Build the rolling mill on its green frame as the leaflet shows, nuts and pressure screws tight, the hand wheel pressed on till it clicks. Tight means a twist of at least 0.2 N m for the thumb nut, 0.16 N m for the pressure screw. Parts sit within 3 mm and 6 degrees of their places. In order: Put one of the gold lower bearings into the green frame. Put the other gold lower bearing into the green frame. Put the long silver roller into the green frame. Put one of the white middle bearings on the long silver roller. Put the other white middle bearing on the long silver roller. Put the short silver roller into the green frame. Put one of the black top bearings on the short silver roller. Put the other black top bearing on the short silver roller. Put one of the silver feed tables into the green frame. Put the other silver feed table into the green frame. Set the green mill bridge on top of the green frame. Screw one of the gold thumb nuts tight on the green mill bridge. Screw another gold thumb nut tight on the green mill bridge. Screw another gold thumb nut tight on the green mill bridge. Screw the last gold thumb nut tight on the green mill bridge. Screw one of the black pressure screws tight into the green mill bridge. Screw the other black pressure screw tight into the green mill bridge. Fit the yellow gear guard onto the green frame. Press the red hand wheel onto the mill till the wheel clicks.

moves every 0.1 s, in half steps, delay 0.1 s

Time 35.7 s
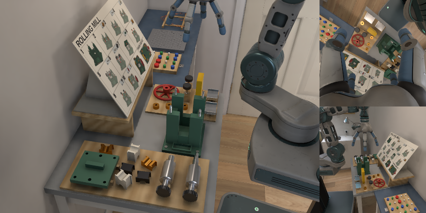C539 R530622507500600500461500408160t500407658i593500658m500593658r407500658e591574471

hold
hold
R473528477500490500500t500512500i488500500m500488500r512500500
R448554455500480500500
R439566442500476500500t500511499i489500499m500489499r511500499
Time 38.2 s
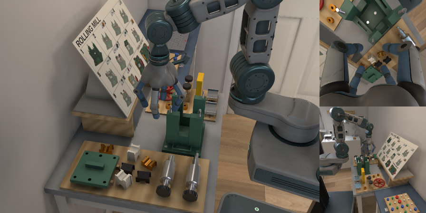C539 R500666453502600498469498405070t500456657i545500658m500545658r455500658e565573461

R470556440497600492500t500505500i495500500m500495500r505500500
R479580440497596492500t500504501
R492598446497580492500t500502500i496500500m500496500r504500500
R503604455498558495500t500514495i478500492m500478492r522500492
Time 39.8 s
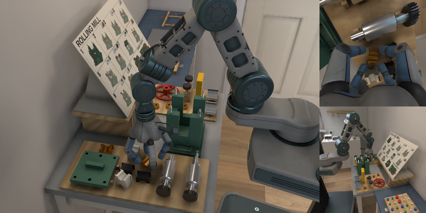C539 R493704433506599489403503476054t500463658i537500657m500537657r463500657e534582447

R500516500500514500500
R500506500500512500500
R500502500500504500500
hold
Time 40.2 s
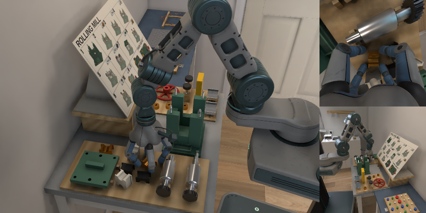C539 R493707432505599488401503483054t500463658i537500657m500537657r463500657e531584447

Rt500506500i495500500m500495500r505500500
hold
Rt500506500m500495500
Rt500506500i501500500m500501500r505500500
Rt500501500r505500500
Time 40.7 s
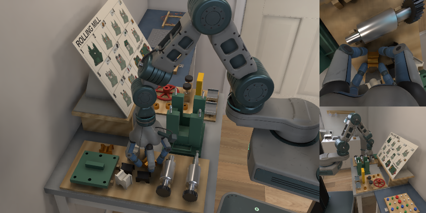C539 R493707432505599488402503483045t500469658i533500658m500533658r467500657e531584447

Rt500502499i497500499m500496499r502500499
Rt500504498i490500497m500489497r505500498
Rt500508497i486500496m500486496r510500496
Rt500508497i487500496m500487496r512500495
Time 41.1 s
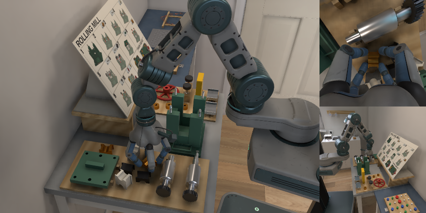C539 R493707432505599488402503483042t500471657i533500657m500532657r469500657e531584447

Rm500489496
hold
hold
R500484500
R500470500
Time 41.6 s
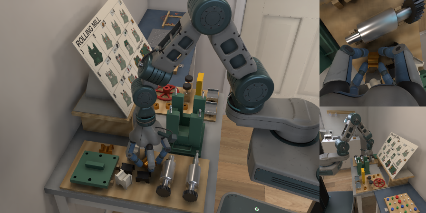C539 R493707432505599488402503483040t500473657i532500657m500531657r470500657e531584447

R500462500
R500466500
R500478500
hold
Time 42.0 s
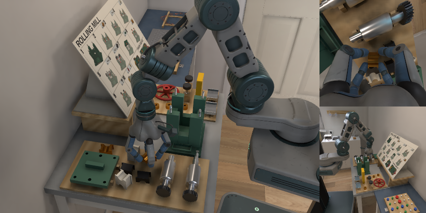C539 R493700432505599488402503483039t500473657i532500657m500531657r470500657e536581447

hold
hold
R503480508m499488496r511499496
R507458519500498500500
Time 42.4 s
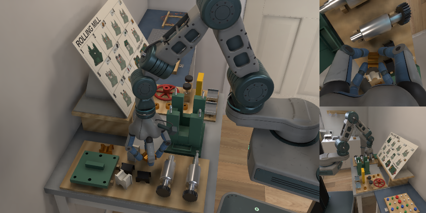C539 R493699432505599488402503483039t500473657i532500657m500531657r470500657e536581447

R511430534500494500500m499488496r511499496
R514412542500492500500i487499496m499488496r511499496
R521400547500490500500i487499496m499488496r511499496
R531400549501486498500t500506498i487499496m499488496r511499496
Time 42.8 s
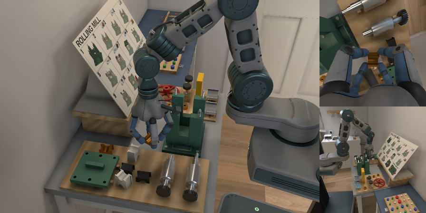C539 R495683440505599489402503479039t500473657i532500657m500531657r470500657e547576451

R544406553501482498500i487499495m498488496r511499496
R555416558501478498500i487499495m498488496r511499496
R568436564499476497500i487499495m498488495r511499496
R578458570499474497500i487499495m498488495r511499496
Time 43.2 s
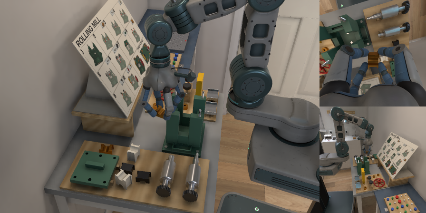C539 R505665451506599490406502466039t500473657i532500657m500531657r470500657e566573457

R578488579501472498500i487499495m498488495r511499496
R574512584501474498500i487499495m498489495r510499496
R561532589499478497500i488499495m498489495r510499496
R546540589499482497500i488499495m498489496r511499496
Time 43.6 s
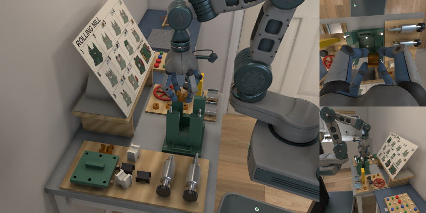C539 R521664468508599491414503449039t500473657i532500657m500531657r470500657e581574462

R530534575501486498500i488499495m498489496r511499496
R518524552503492499500i488499496m498489496r511499496
R508512526i488499496m498489496r511499496
Ri488499496m498489496r511499496
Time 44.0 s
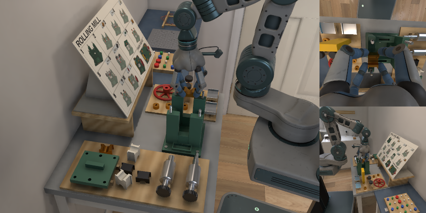C539 R527670482510599491419503442039t500473657i532500657m500531657r470500657e583574468

Ri488499496m498489496r511499496
Ri488499496m498489496r511499496
Ri488499496m498489496r511499496
R500502500i488499496m498489496r511499496
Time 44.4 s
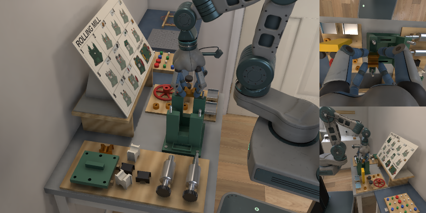C539 R527670482510599492419504442039t500473657i532500657m500531657r470500657e583574469

R500510500502498501500i488499496m497489496r511499496
R500518500i488499496m497489496r511499496
R499522497i488499496m497489496r511499496
R499530497502500501500i488499496m497489496r511499496
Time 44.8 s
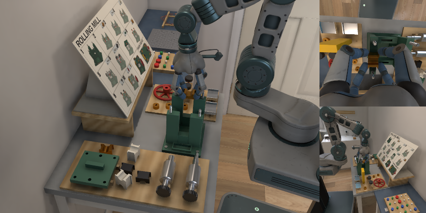C539 R527673482510599493419504441039t500473657i532500657m500531657r470500657e582573469

R500542500i488498496m497489496r511499496
R500548500i488498495m497489496r511498496
R502550501i488498496m497489496r511498496
R500546500i488498496m497489496r511498496
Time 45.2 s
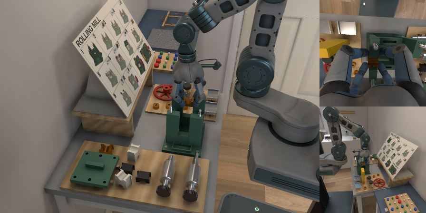C539 R527682482510599494419504441039t500473657i532500657m500531657r470500657e576573470

R500542500i488498496m497489496r511498496
R500530500i488498496m497489496r511498496
R500514500i488498496m497489496r511498496
Ri489498496m497489497r510498497
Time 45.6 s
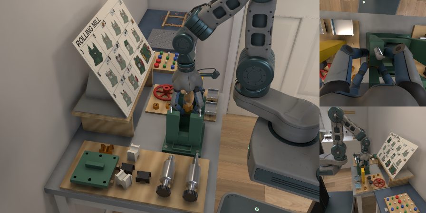C539 R527690482510599493419504441039t500473657i532500657m500531657r470500657e569574472

Ri489498496m497489497r510498497
Ri489498496m497490496r510498496
Rt500504498i492499497m498492497r508499497
Rt500501499i497500499m499497499r503500499
Rt500499500i501500500m500501500r499500500
Rt500497500i503500500m500503500r497500500
Rt500496500i505500500m500505500r495500500
hold
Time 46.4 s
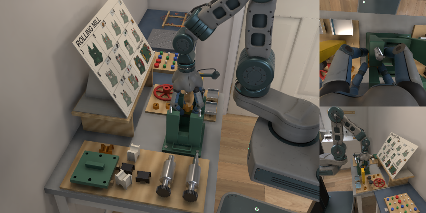C539 R527690482510599494419504441043t500470657i532500657m500533657r468500657e569574472

Rt500498500i505500501
R503500499i506500501m500504500r500500499
R503496499i507500501r501500500
R503476499i508500502m500505501
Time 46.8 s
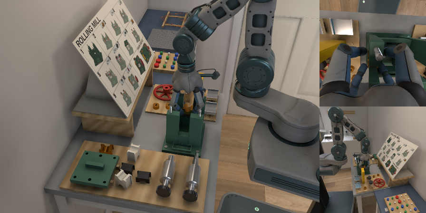C539 R527690482509599494419504441048t500467657i532500656m500534656r465500657e569574472

R502450501i509500502
R502420501i508500502m500500501
R500402500t500498500i499500500m500498500r499500500
R498410499t500497500i496500500
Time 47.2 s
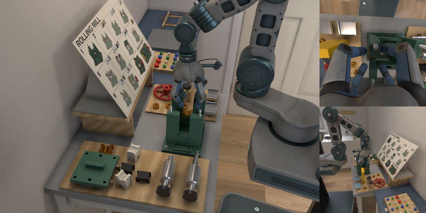C539 R527678482509599494419504441052t500467657i541500658m500537657r465500657e577573470

R499432502
R499464502
R500486500
hold
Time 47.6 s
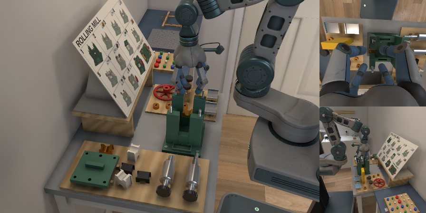C539 R528666482509599494419504441053t500464657i536500658m500536657r465500657e586574467

hold
hold
R486488487t500504500i495500500m500496500r504500500
R472476470
R452464450t500504500i495500500m500496500r504500500
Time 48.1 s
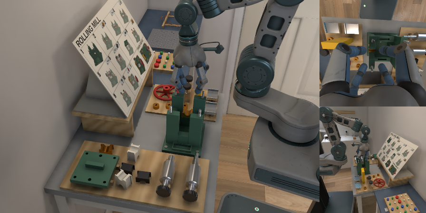C539 R527665481510599494419504441051t500465657i535500658m500535657r465500657e585574467

R437456434501500503500t500501500i497500499
R425462424503502503500t500504499i492500497m500493498r507500498
R417476421503502503500t500501500i498500500m500499500r502500500
R412496423500502504500t500503499i494500498m500495498r505500498
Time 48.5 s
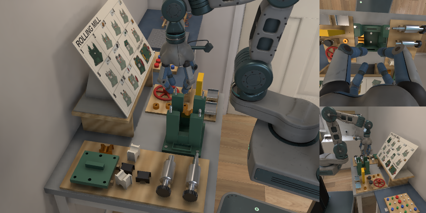C539 R514657468508600495419504442042t500469657i529500657m500530657r470500657e578573463

R409510426500502504500t500499501i503500501m500502501r498500501
R409524430502502505500
R408534432
R408544436502500505500i502500501r498500501
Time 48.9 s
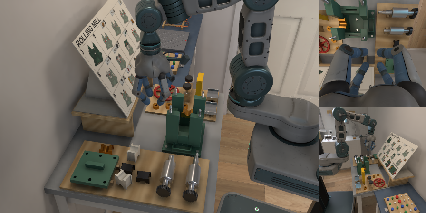C539 R495658452506600496418503443041t500470657i528500656m500529657r471500657e560574458

R409550439502502505500
R410556442501502507500
R411558444501502507500
R412560447504502506500
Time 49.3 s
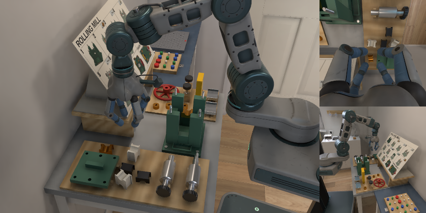C539 R475668439504600498417502444042t500469658i530500657m500530657r470500658e540579450

R412562447
R416564449502500505500
R426562455
R451556471
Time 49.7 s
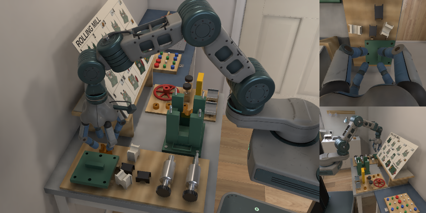C539 R457681428502600500417502444042t500469658i530500657m500530657r470500658e522591440

R475548487500500504500
R492528499
hold
R499502502
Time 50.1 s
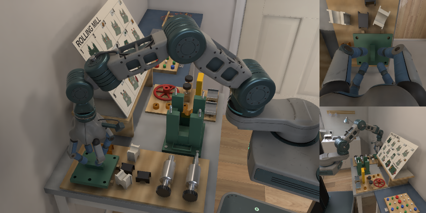C539 R450691423501600500417501444042t500469658i530500657m500530657r470500658e515598436

R499500502
hold
R501506503
R502522501
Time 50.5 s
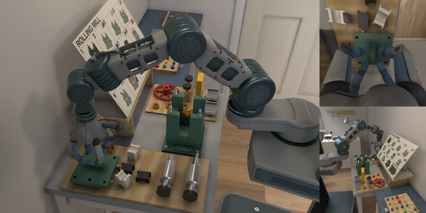C539 R450691424500600500417500444042t500469658i530500657m500530657r470500658e516598437

R500532500
R498532499
R500528500
R500524500
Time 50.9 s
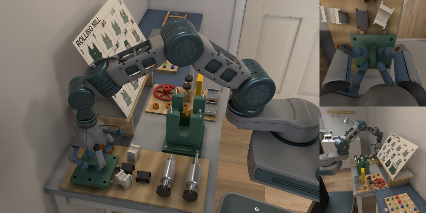C539 R450697424500600500417500444042t500469658i530500657m500530657r470500658e514600436

R500516500
hold
hold
Rt500505500i495500500m500496500r505500500
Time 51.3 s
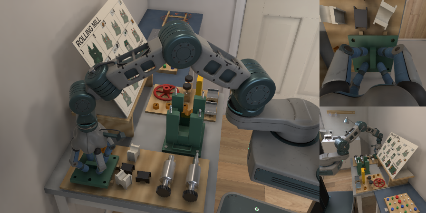C539 R450700424500600500417500444042t500469658i530500657m500530657r470500658e513602436

hold
Rt500505500i495500500m500496500r506500500
Rt500505500i495500500m500496500r506500500
Rt500505500i495500500m500496500r506500500
